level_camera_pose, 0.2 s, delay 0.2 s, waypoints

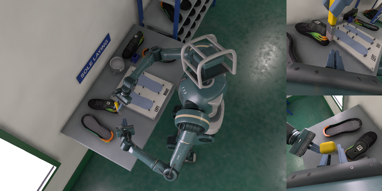R -256 1530 640, -44 79 -43, -73 -3 68, 21. L -221 1625 589, -14 46 88, 99 1 15, 2. Base. Camera 1715, -5 90 43, 100 6 0
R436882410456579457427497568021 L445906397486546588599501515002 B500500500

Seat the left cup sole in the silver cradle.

R438883414456579457427497569000 L443906397483548586598501519042
